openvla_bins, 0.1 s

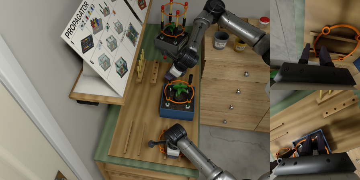R 179 -79 1199, -39 39 83, 44 -71 55, 17. L 178 296 1076, 6 63 77, 19 -77 61, 30. Base. Camera 1093, -7 -63 -77

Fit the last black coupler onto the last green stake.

128 126 125 128 128 128 0 128 128 128 128 128 128 82 128 128 128
